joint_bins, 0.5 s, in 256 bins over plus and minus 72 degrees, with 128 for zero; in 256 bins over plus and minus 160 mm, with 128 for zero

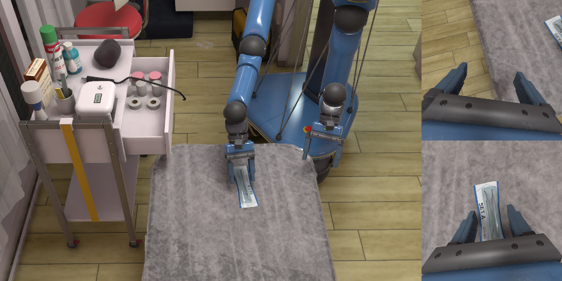R joints -43 57 35 18 -56 152, 611 348 517, 26 58 -77, 91 -41 0, 60. L joints 40 -3 144 0 -105 171, 368 456 561, 45 38 -81, 53 -84 -9, 94. Torso joints 219. Camera 1261 1118 1791, -38 -56 -73, -83 56 0

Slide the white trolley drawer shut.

129 112 181 117 94 139 146 128 128 128 128 128 128 255 128
